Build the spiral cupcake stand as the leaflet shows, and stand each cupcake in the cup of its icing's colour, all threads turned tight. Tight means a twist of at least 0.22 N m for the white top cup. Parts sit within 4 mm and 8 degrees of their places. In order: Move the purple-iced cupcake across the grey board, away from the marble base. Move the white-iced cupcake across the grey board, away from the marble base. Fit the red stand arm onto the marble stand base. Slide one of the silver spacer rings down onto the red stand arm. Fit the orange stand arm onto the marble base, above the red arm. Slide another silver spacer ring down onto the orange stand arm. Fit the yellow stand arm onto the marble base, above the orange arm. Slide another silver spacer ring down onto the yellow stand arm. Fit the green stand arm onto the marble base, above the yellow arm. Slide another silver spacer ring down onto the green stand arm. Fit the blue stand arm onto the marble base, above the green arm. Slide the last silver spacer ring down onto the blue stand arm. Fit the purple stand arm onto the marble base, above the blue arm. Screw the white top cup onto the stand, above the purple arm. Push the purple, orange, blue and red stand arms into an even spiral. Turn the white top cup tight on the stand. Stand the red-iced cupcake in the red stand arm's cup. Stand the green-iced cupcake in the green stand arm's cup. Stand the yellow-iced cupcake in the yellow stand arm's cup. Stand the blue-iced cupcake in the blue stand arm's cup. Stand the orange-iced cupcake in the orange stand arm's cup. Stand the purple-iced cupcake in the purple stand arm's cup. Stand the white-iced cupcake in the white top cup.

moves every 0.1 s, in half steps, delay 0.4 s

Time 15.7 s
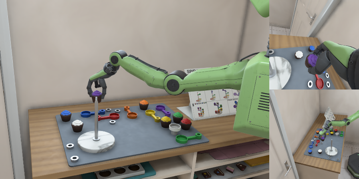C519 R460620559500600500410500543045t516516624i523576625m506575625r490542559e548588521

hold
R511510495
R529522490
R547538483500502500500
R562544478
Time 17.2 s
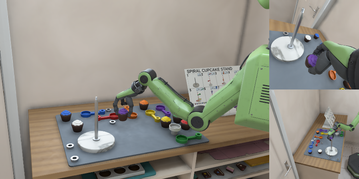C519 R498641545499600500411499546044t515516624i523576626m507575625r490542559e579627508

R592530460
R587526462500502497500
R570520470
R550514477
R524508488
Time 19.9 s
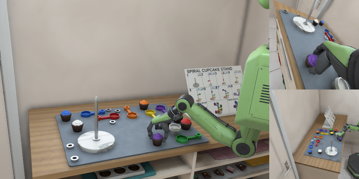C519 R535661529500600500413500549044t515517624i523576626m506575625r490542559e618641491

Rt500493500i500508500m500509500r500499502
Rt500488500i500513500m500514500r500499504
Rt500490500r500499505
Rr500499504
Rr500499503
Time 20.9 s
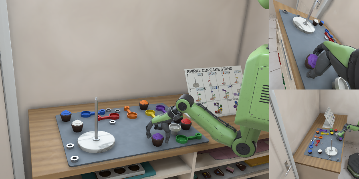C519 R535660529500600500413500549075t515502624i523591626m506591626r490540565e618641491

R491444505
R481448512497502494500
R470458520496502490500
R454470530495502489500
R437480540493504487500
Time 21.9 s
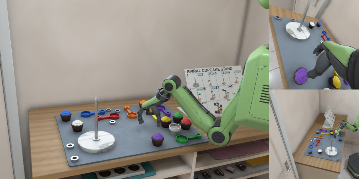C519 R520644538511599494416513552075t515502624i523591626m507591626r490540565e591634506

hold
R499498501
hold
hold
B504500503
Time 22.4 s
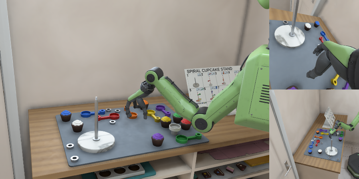C519 R509641546515599491418517555075t515502624i523591626m507591626r490540565e580626512

B517500512
B532501525
B544501534
B547502535
R494502499 B541501530
R505496496 B528501521
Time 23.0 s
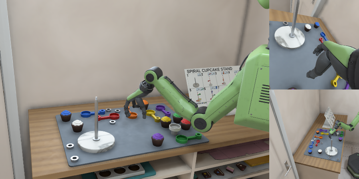C519 R504640545514599492417516553075t515502624i523591626m507591626r490540565e571627514

R510494497501500502500
R512494499
hold
hold
hold
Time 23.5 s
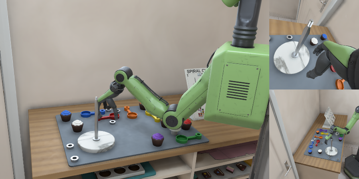C519 R473641541516598493412517543075t515502624i523591626m507591626r490540565e548626516

hold
hold
hold
hold
hold
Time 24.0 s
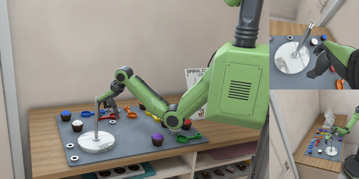C519 R475641541515599493412517544075t515502624i523591626m507591626r490540565e549627516

R473498510
R447494519500502503500
R421490528498502504500
R405490532499502506500
R401496534500500507500
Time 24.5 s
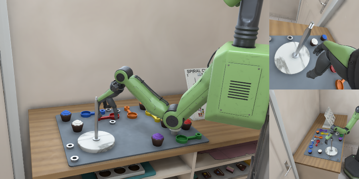C519 R473641542515599493412516544075t515502624i523591626m507591626r490540565e547626517

R406508534503500510500
R420524529505496514500
R434540525509494516500
R456546517511492515500
R474542512508492511500
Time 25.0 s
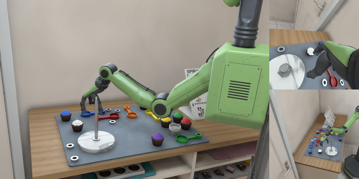C519 R451639549511599492411513544075t515502624i523591626m507591626r490540565e532610521

R489526505505496506500
R497508502
R500502500501500502500
hold
hold
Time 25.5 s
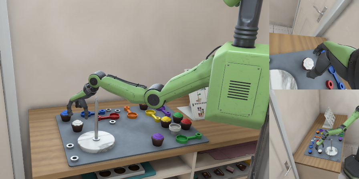C519 R437649554501600499408501540075t515502624i523591626m507591626r490540565e529606522

hold
hold
R500516500t500506501i500497500m500495500
R502532499
R502540499t500505500i500497500m500495500
R500540500i500497500m500495500
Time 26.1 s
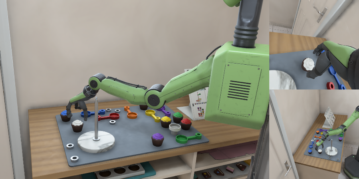C519 R437650554500600500408500540075t515502624i523591626m507591626r490540565e529606522

R500532500t500502500i500497500m500495500
R500520500t500504500i500497500m500495500
R500510500i500497500m500495500
R500504500t500504500i500496500m500494500
Rt500504500m500494500
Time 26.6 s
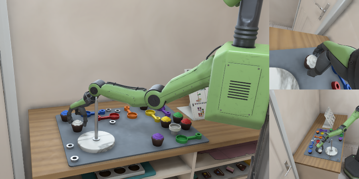C519 R437659554500600500408500540063t515508624i523587626m507584626r490540565e529607522

Rt500504500i500496500m500494500
Rt500499500i501496500m500500499
Ri501496500
Ri500495500
Ri500494500
Rt500502500i500499500m500499500
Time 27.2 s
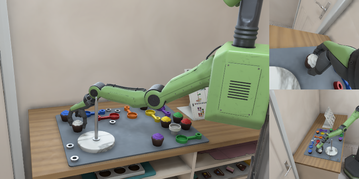C519 R437661554500600500408500540053t515512625i523581626m507577626r490540565e529607522

Rt500508500i500499500m500497500r500501499
Rr501500497
Ri499497499
Rt500506499i499495499m500496499r500500497
Rr500500497
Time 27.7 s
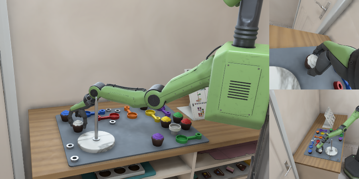C519 R437661554500600500408500540052t515511625i524578626m507577625r490540565e529607522

hold
R501496502m500498500r500501498
R509482519500506500500
R520466538500512500500
R539452553497520500500
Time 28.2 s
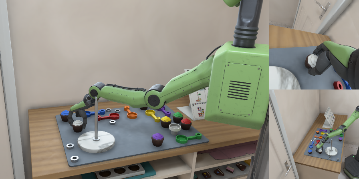C519 R437661554500600500408500540049t515513624i524577625m507576625r490540561e529607522

R556448560497526500500
R572456559497528500500
R585470552498530501500t501506500i500496500m500496500r500501499
R597486541500528500500
R603500529500528500500
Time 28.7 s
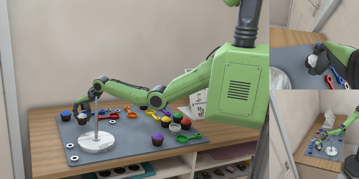C519 R445651565500600499415501552048t515513624i524576625m507575625r490541559e534610527

R605510518499526498500
R606516510500524497500
R604518501502522499500
R605520495502522499500
R606518490500524497500
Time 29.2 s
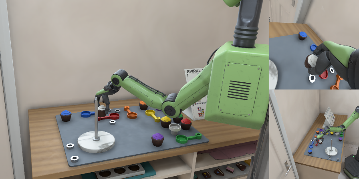C519 R471648575499600498431500573046t515514624i524576626m507574626r490542559e554623533

R605516488499524498500
R604510486500524497500
R599504487500524497500
R580500491500522497500
R558498495499518498500
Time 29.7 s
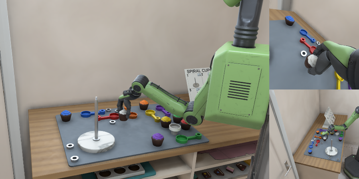C519 R499653573499600499449500586046t515514624i524575626m507574626r490542559e580631535

R530498498500512500500
hold
hold
hold
hold
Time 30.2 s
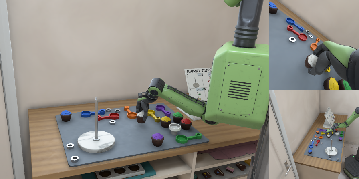C519 R518653571499600500465500594046t515514624i524575626m507574626r490542559e597630539

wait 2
R499512498499496498500
R497526500499494498500
R500528500500492500500
R500524500
R500518500500496500500
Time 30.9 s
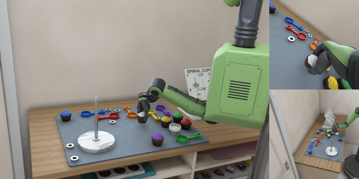C519 R518653571500600500465500594046t515514624i524575626m507574626r490542559e597630538

R499512498500496500500
hold
R500502500
hold
hold
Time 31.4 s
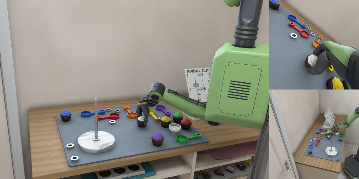C519 R518660571501600500460500592046t515514624i524575626m507574626r490542559e599631537

hold
Rt500503500i500499500m500499499
Rt501500500i500499500m500499500
Rt500498500i500502500m500502500
Rt500497500i500503500m500503500
Rt500496500i500505500m500505500
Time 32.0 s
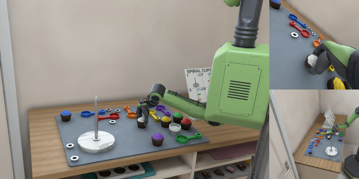C519 R518661571500600500459500591045t515514624i524575626m507574626r490542559e600631536

Rt500493500i500509500m500511500r500499502
Rt500489500i500514500m500515500r500499504
Rt499492500r500499505
Rr500499505
hold
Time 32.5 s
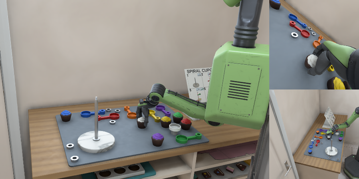C519 R518660571500600500459500591053t516510625i524579626m507578625r490542559e600631536

R500496500500502500500
R500488500500504500500r500500501
R500476500500506500500
R500466500500508500500
R500462500500508500500
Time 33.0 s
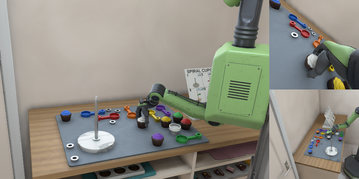C519 R518660571500600500460500591076t515501625i524592626m507591625r490540565e599631537

R500464500500508500500
R500472500500506500500
R500482500500504500500
R500490500
hold
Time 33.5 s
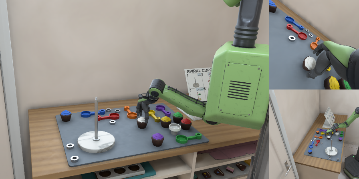C519 R518653571500600500466500594076t515501625i524592626m507592625r490541566e596630539

hold
hold
Rm499499500
Rt500497500i497504500m499487497
Rt500492500i494509500m498465482
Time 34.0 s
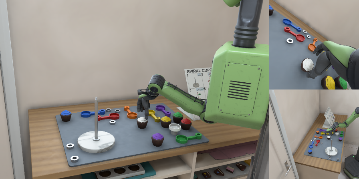C519 R518649571500600500468500595076t515501625i524592626m507592625r490541566e595629540

Rt500489499i493512498m499458463
Rt500490499i494509498m501467454
hold
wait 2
Rm500500499
Rm500500499
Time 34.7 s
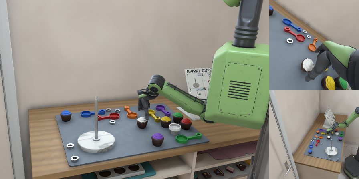C519 R518649571500600500468500595070t515490623i516604624m505545583r490541566e595629540

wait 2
R478496501498500504500t501513502i500486502
R454494501495502511500t501517502i500483502
R429492505493504517500t500516501i500485501
R415494509494504522500t500511500i500489500
R409498517494502522500t500510500i500490500
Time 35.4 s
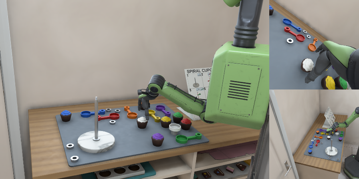C519 R517649571499600499468500595068t515490623i515603624m506543574r490541566e593630539

R408502523492502520500t500505500i500495500m500500499
R410508529494502519500t500503500m500501500
R410516533496502518500t500501500i500498500m500501500
R413520536496502518500t500505500i500494500m500500498r500500498
R415524537497502517500t500499500i500499500m500499500r500499500
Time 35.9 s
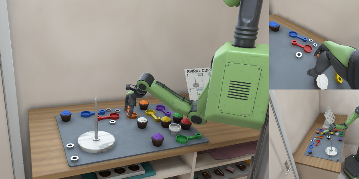C519 R491648575480598492471502596036t515511625i515582626m506543574r490541566e577629536

R419526534497500517500t500505499i500495499m500499499r500500499
R424528531497500517500t500499500i500502500m500500501r500500501
R440522523498500514500m500500501r500500501
R456514515500500510500
R479506508
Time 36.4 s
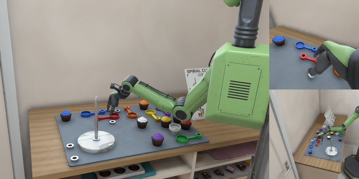C519 R467654584465593488471501596031t515515624i515577625m506543573r490540565e560624536

hold
hold
R501500502500500500500
R500500500
hold
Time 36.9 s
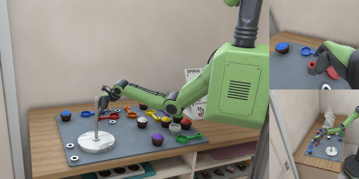C519 R459657587460591488471500596034t515513625i515580626m506543574r490540566e552620536

hold
R499516498t500505500i500496500
R499532498500498500500i500495500
R499534498t500505500i500495500
R499526498500498500500t500505500i500495500
R500514500t500504500i500494500
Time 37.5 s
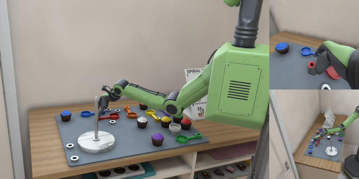C519 R459658587460591487471500596033t515514625i515580626m506543574r490540566e552620536

R500506500t500504500i500494500
Rt500505500i500494500
Rt500505500i500494500
Rt500505500i500494500
R500500500t500504499i500496499
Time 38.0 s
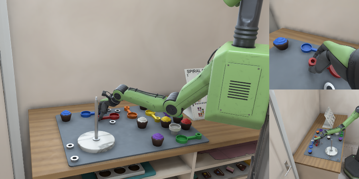C519 R459664587460591487469500595021t515521625i515571626m506543574r490540566e552620535

Rt500512497i501488497m500500498r500500498
Rt501520494i502481493m500500497r500500497
R501496502t502522493i503479492m500500497
R516480508500506500500t502523493i504478492m500500497r500500497
R533462515500512500500m500500497r500500497
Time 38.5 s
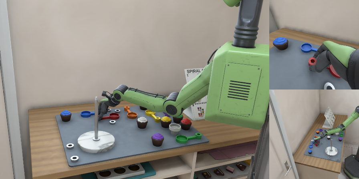C519 R459664587460591487469500595016t515524625i515567626m506543574r490540566e552620535

R554448520499518498500m500500497
R569440524498524497500m500500497r500500497
R580440521496528498500
R585444518496532498500m500500497r500501497
R588452515495534496500
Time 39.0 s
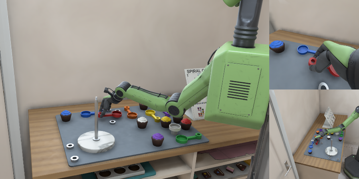C519 R465657590459591490477501597014t515525624i516566625m506543569r490540561e557622537

R589460514496536495500m500500497r500501498
R588470515496536495500
R585474515496536495500
R582476514498536494500t503523493m500501499r500501499
R581478513500536493500
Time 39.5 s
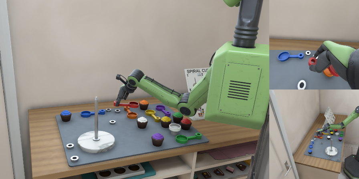C519 R488643595460591499507504600014t515525624i516566625m507543565r490541557e572623545

R580478511501536494500
R576478509503534493500
R564480506503528493500
R547484503502522496500
R524490502
